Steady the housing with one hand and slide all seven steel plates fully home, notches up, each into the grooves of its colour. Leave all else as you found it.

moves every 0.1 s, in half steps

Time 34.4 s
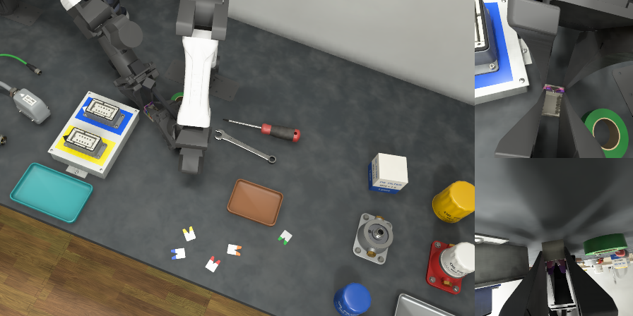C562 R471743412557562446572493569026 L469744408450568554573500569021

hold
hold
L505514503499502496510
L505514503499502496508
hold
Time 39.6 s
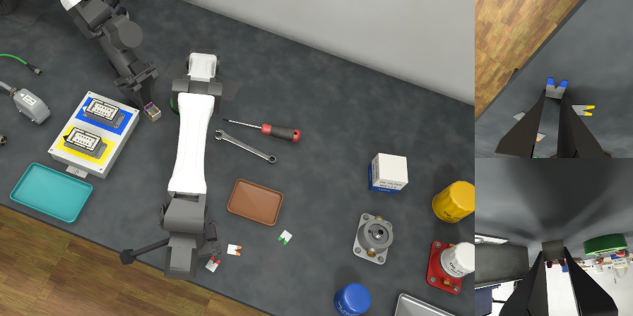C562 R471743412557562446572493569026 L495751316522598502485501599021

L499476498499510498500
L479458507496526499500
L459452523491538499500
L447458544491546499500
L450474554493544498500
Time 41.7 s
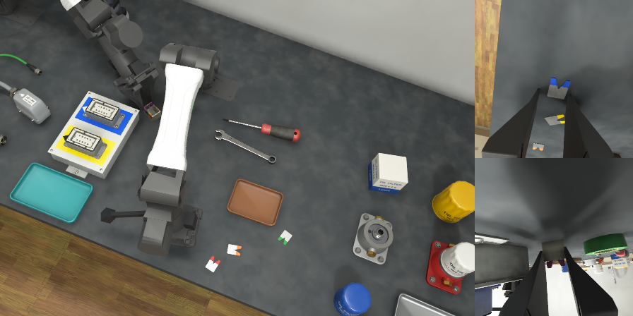C562 R471743412557562446572493569026 L484751327521598493521503598035

L511476509504494486500
L508458504500490468500
L488458489492492448500
L467472483484498438500
L455486485482504438500
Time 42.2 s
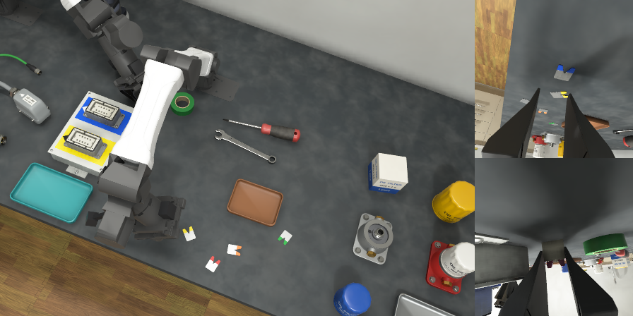C562 R471743412557562446572493569026 L481743325553584489517503599035

L468502498488506449500
L494522514499504465500
L511530522507502477500
L516528518
L512522511506502492500
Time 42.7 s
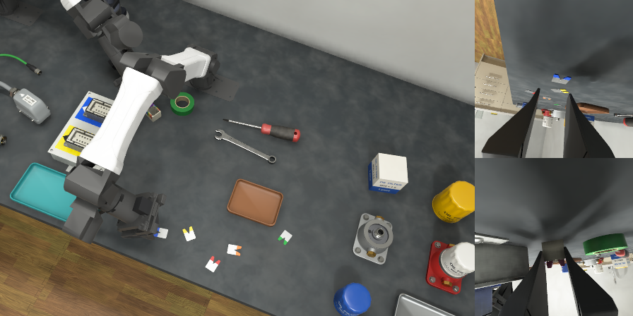C562 R471743412557562446572493569026 L479746327570570486520500598035

L509516508
hold
hold
hold
L507518502502500499500
L508530504504498501500
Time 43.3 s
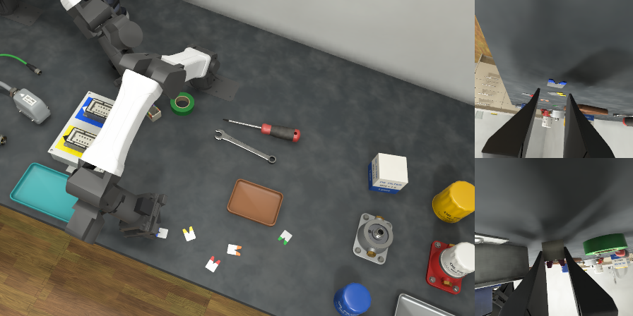C562 R471743412557562446572493569026 L480748328570570487520499598035

L508530504
L505524503
L503524503
L503524503
L503524503
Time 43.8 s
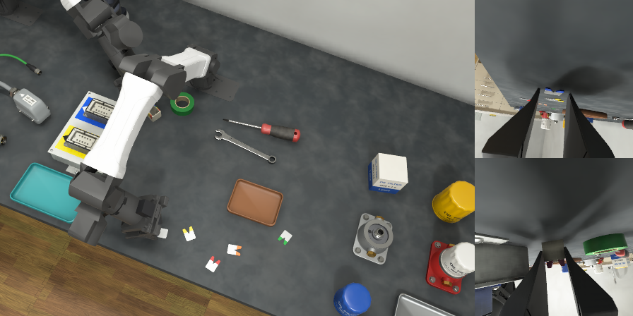C562 R471743412557562446572493569026 L481750328570570487519499598035

L504528505504500499494
hold
L504528507504498501494
hold
L504528507504498501494
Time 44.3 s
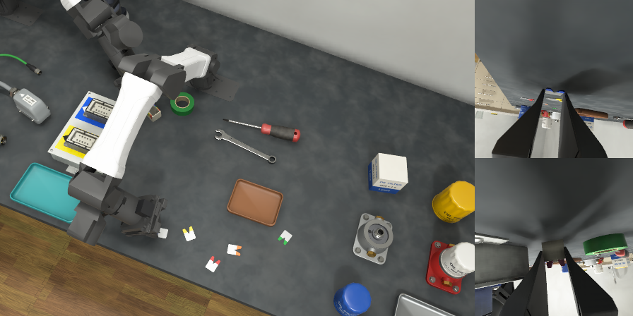C562 R471743412557562446572493569026 L481750328571569486520499598021

hold
L500528506506498505494
hold
hold
hold
L491488505505500509500
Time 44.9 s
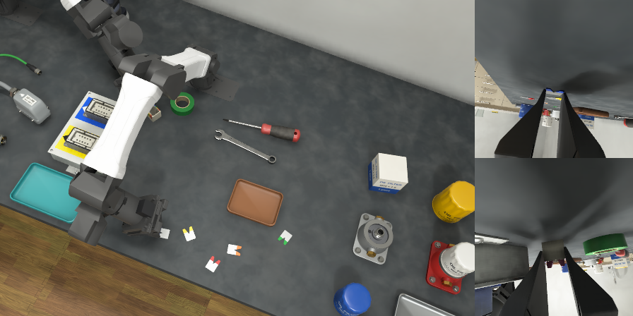C562 R471743412557562446572493569026 L482750328572568486520499598021

L488450508509504516500
L490428526521512533500
L492418549531518551500
L496422581542524566500
L498436614551532576500
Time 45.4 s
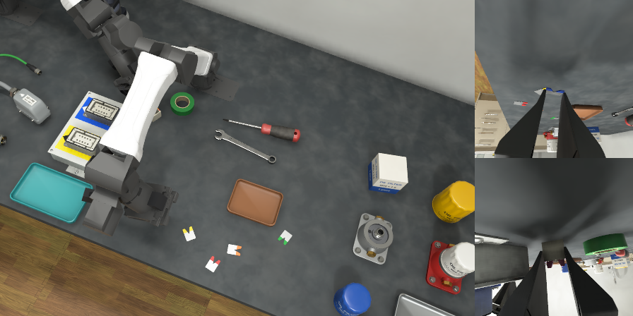C562 R471743412557562446572493569026 L480739337546589498534485593021

L496462638554536577500
L492482645550536577500
L488492653545530574500
L483494652538524574500
L482494646531514572500
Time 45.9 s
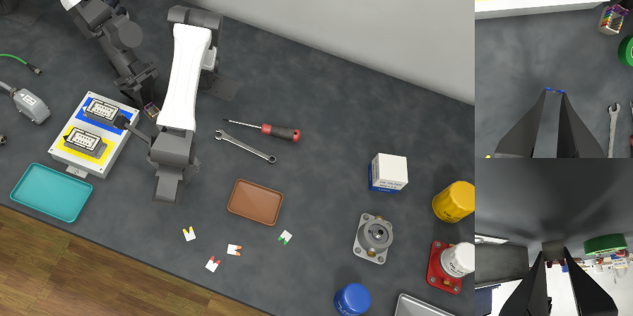C562 R471743412557562446572493569026 L478735374489593535569482570021

L480496641526508569500
L477500627521502560500
L476506608515498548500
L475514579508496533500
L477520553504498520500
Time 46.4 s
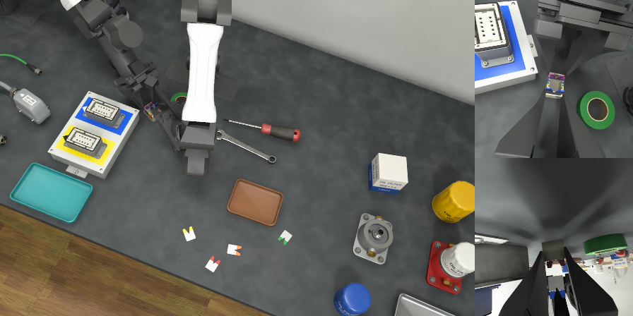C562 R471743412557562446572493569026 L473736403452571552574501567021

L483522531503498510500
L486518517503498503500
L492512507503498501500
L495506504
hold
hold
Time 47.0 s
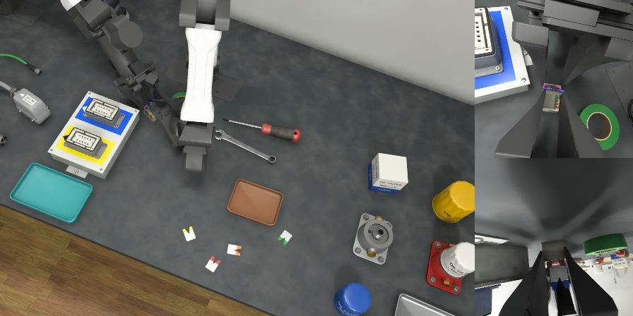C562 R471743412557562446572493569026 L471739407449568553573502568021

L494506502
L492510502
L494510502501498502500
L496510501
L496508501
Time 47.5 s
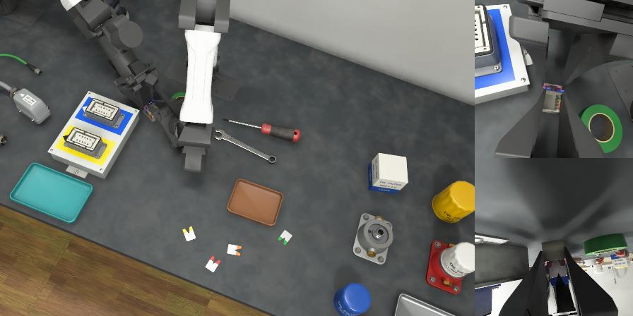C562 R471743412557562446572493569026 L470741408449568553573502568021

L494508502
L496508501
L496508501
L496508501
hold
L496508501
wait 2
L499512503503498497500
L503516501503498495500
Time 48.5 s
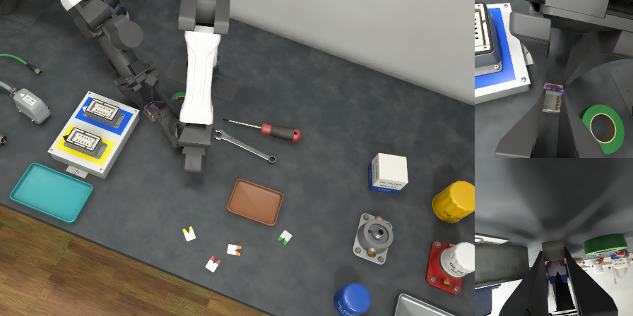C562 R471743412557562446572493569026 L470742407449568552573502568021

L503518501501498496500
L501518502499500496500
L499522503
L501524504499502496500
hold
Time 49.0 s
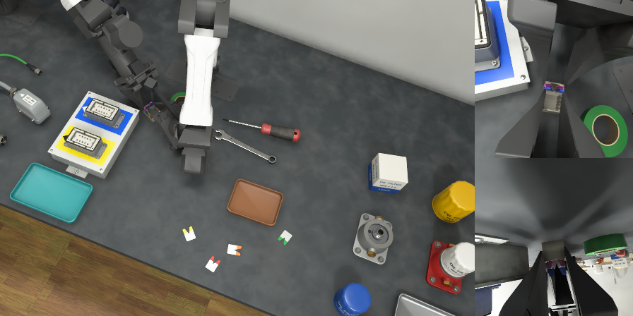C562 R471743412557562446572493569026 L470744408450569552573501569021

hold
hold
L501512504499500496510
L501512504499500496508
L503512503499502496500
hold
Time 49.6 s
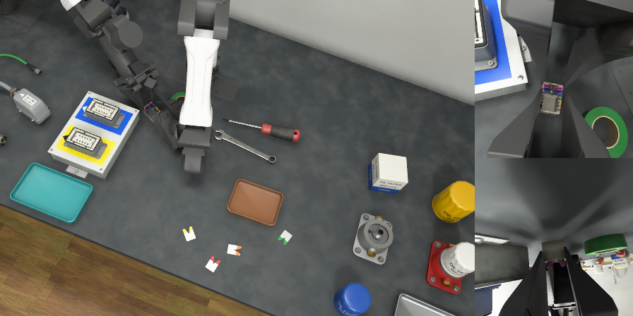C562 R471743412557562446572493569026 L470744408449568553572500569029

L508500491496502495500
L517478480498500494500
L530462455500490485500
L546460427498474473500
L562468405498458461500
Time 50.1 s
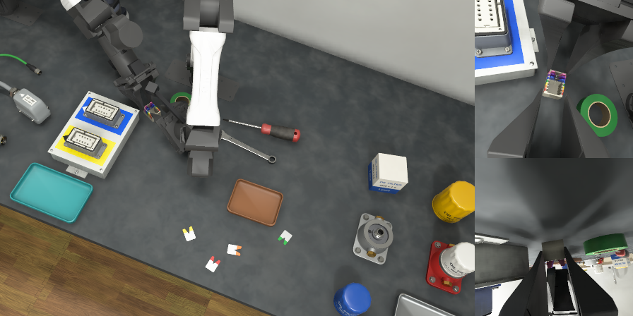C562 R471743412557562446572493569026 L475739400452573549567494574029

L579476391501444451500
L590484387501436449506
L597490389501436451500
L604496391503436457500
L610500391504438461500
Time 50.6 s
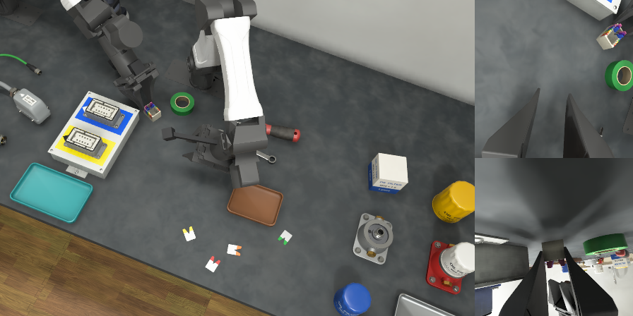C562 R471743412557562446572493569026 L496736372465590525515479597035

L613502395501438464500
L618504395499440465500
L621508398498442467500
L626512401497442470500
L629518411495442472500
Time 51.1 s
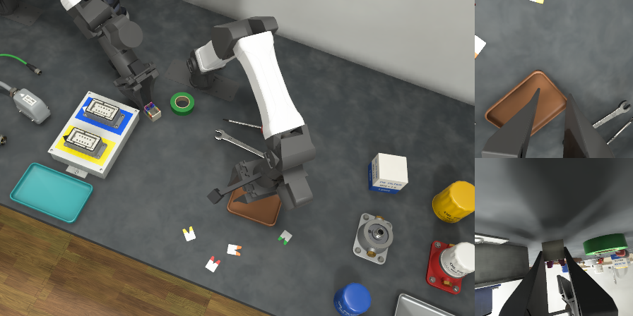C562 R471743412557562446572493569026 L525736346484598509461485591035

L631524418493444473500
L626530426492448475500
L611534439491456480500
L588540461495466485500
L564546484499476492500
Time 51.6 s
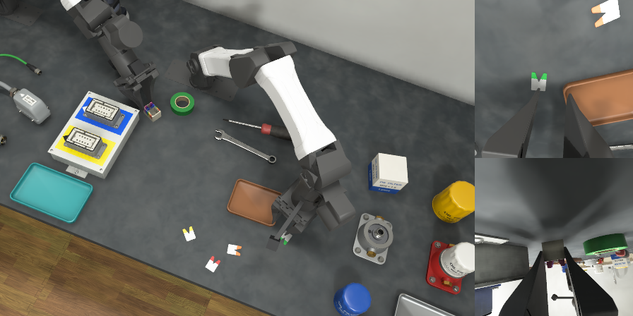C562 R471743412557562446572493569026 L551742330500600499427501569035

L541542497501486496500
L525530500
hold
hold
hold
L504528505503496497500
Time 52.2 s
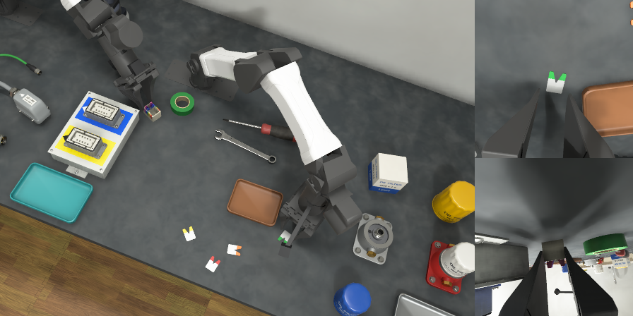C562 R471743412557562446572493569026 L556746329502600498424503565035

L503538503505496496500
L504534505505496496500
L504524501
L502524499
L500526500
L500530500
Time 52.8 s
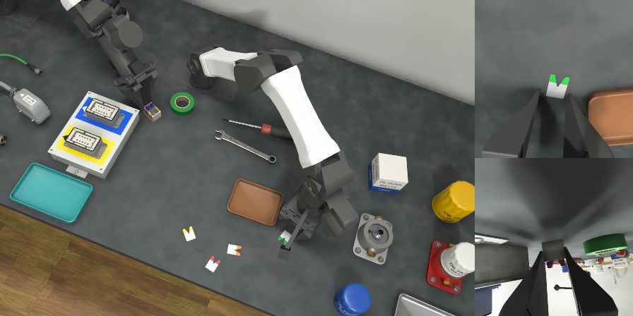C562 R471743412557562446572493569026 L556751330503600499423503564035

L499534503502498499494
hold
hold
L502534499504500499494
hold
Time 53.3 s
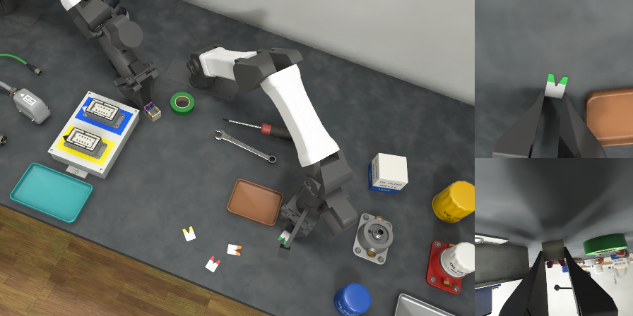C562 R471743412557562446572493569026 L556751330503600499423503564023

L502534499504498499494
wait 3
L499534504506500500494
hold
hold
L497494503504500499500
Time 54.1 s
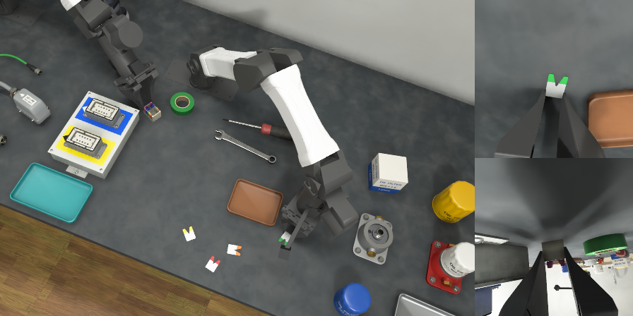C562 R471743412557562446572493569026 L556750329504600498423504563021

L495454504501502497500
L489420504499512496500
L478398505493524492500
L444408522489540493500
L409434544490552495500
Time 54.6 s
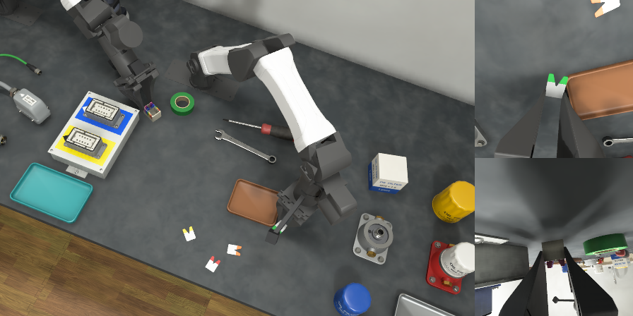C562 R471743412557562446572493569026 L548737333504600496436505577021

L383472569497562499500
L381502576500568500500
L383524573501574502500
L385532566503580501500
L398538543503578501500
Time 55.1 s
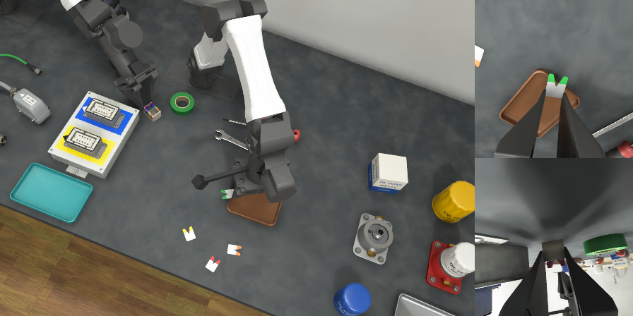C562 R471743412557562446572493569026 L519741350501600498492502600021

L418542520501568502500
L446542507499546503500
L468542504501528502500
L482540504
L491536505
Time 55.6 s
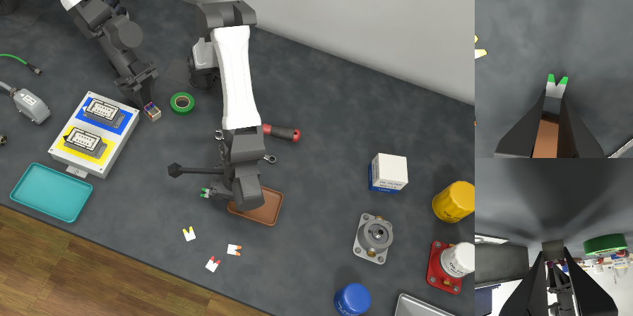C562 R471743412557562446572493569026 L510749351500600498521502598021

L493528504
L492522502
L494520502
L494518502
L494516502
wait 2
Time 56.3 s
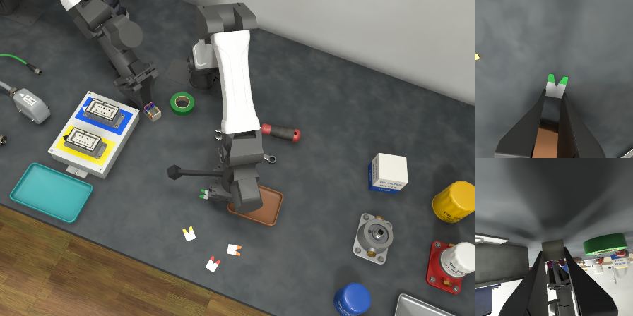C562 R471743412557562446572493569026 L510751352500600498521502598021

L495516504503502501514
hold
hold
hold
L500502513506500498500
L507474515508496491500
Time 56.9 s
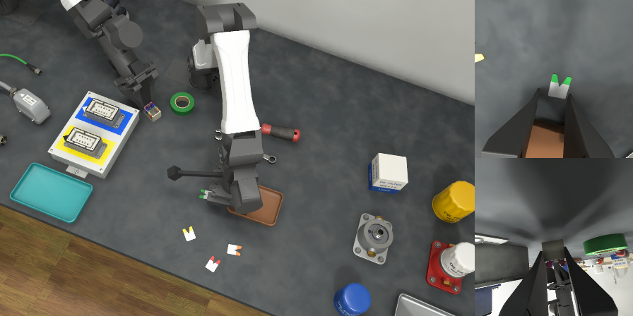C562 R471743412557562446572493569026 L510751351500600497521503598035

L507446515509492474500
L502424506504492453500
L489424497495496432500
L480444496487502420500
L473476496481506422500
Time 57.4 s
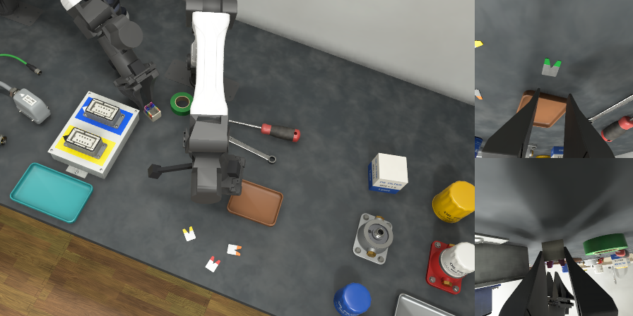C562 R471743412557562446572493569026 L508740353541591501515492598035

L473506494477510434500
L480528498480510452500
L492536501487508473500
L505538503495504485500
L512534505502500493500
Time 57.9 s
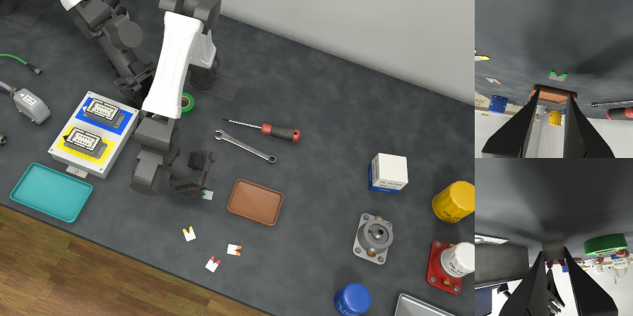C562 R471743412557562446572493569026 L504745352570570486520499598035

L512526505
hold
hold
hold
L507516502
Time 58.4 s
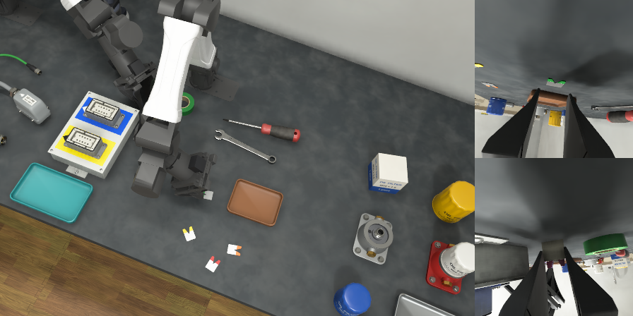C562 R471743412557562446572493569026 L505747353570570487520499598035

L507522502501498497500
L507524502
L506520500
L506520500
L504520501
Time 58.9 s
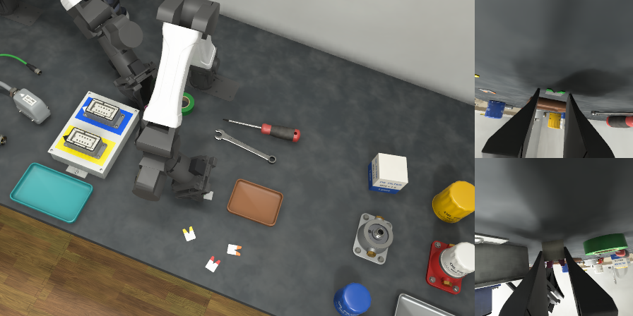C562 R471743412557562446572493569026 L505750352570570487520499598035

L505520503
L508524504503500497494
hold
hold
L506524506503498497494
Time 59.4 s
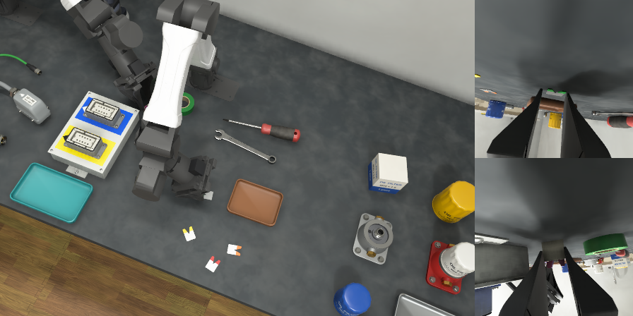C562 R471743412557562446572493569026 L505750352571570486520499598024

hold
L504524507504498499494
hold
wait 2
L504524507504498499494
hold
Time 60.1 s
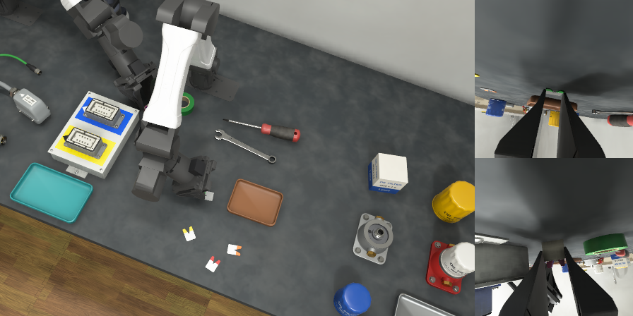C562 R471743412557562446572493569026 L506750352572568486520499598021

L502524506
hold
L502518508505500503500
L497490509508502504500
L491458518514504510500
L478432530522508524500
L466416538530516541500
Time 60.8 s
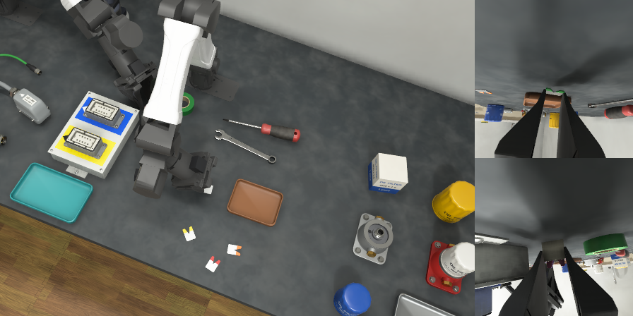C562 R471743412557562446572493569026 L504745357567574493523489597021

L452420555539522557500
L442432575547528569500
L436448594550532577500
L434458601546532580500
L430466598541530583500
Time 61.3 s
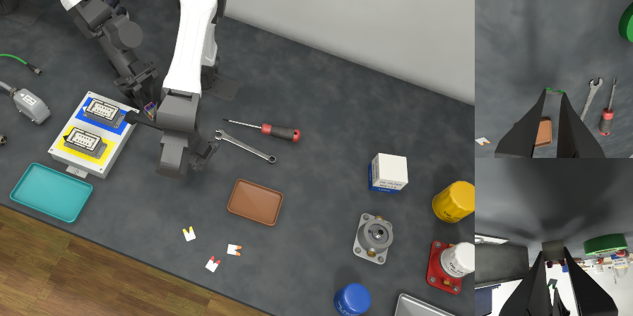C562 R471743412557562446572493569026 L490732375516597518556476579021

L432476595538524587500
L434490595536516587500
L439502593533508584500
L450520585529502566500
L460536572526498548500
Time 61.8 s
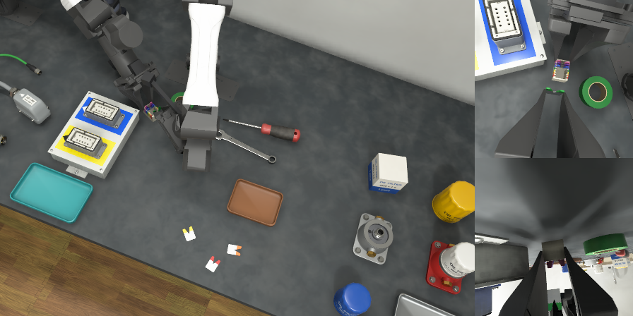C562 R471743412557562446572493569026 L475731397457578545574501567021

L471542553521496527500
L481540538514498512500
L488532523
L492524515505500503500
hold
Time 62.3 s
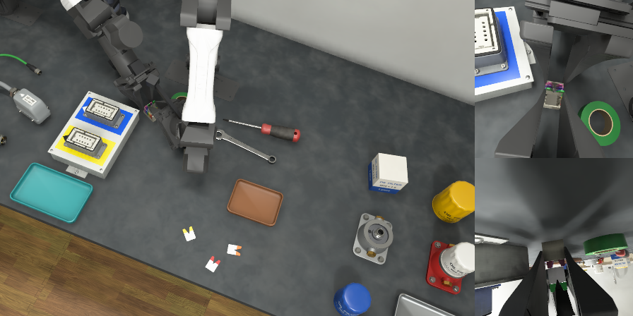C562 R471743412557562446572493569026 L471739406449568552573503568021

hold
hold
L499508503502500499500
L501512504
L501514504501502497500
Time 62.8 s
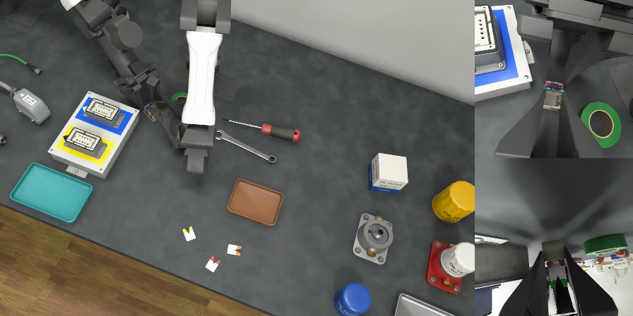C562 R471743412557562446572493569026 L471740406449568553573502568021

L501512502
L501512502
hold
L501512504
L503512503
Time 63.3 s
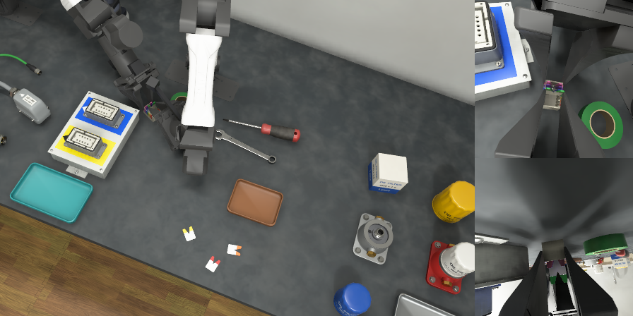C562 R471743412557562446572493569026 L471741406449568553573502568021

hold
hold
L503512501497500497500
L502512499496498495500
L501518502
L503524501496500495500
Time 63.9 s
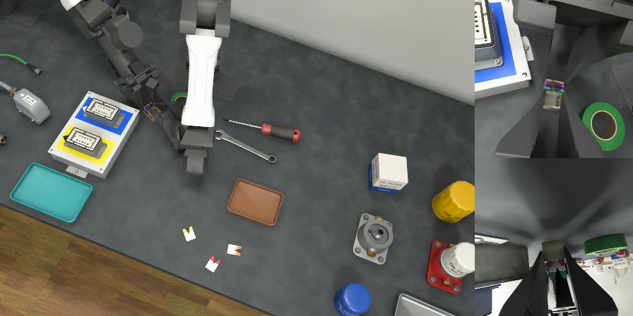C562 R471743412557562446572493569026 L471743407449569552573501569021

L503524501
L503524501
L503522501498502494500
L503520501498502494500
hold
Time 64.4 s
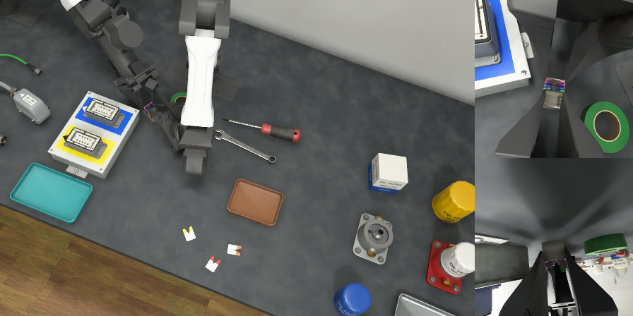C562 R471743412557562446572493569026 L471744407450570551573501569021

hold
L503514501499502496510
L503514501499502496508
hold
hold
L504506501
